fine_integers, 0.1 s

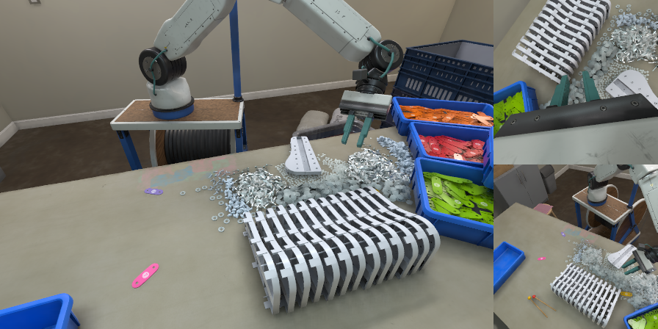R 646 562 152, 64 -35 -68, -54 -84 -7, 26. Camera 1178 322 481, -80 -4 -60, -3 100 -3
64622,56210,15209,26181,-8041,11689,2600

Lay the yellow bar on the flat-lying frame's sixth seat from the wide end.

66320,60680,13146,25778,-9433,10379,2600
